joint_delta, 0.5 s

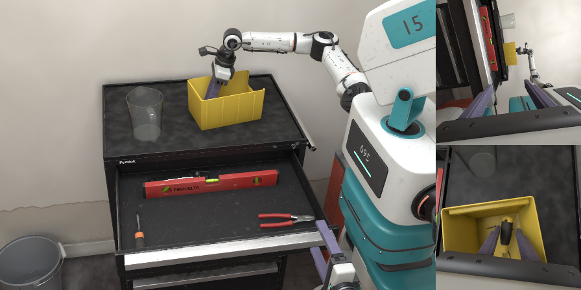R joints 42 95 -42 81 -84 73 -6, 416 -642 152, 30 -3 -95, -11 -99 0, 45. L joints 73 68 -127 128 -158 -35 -71, 239 32 142, -1 -100 -1, 0 -1 100, 90. Torso joints 402. Camera 692 871 1123, -16 -78 -60, -98 18 3

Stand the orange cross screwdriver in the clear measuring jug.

R569461632491427674509500
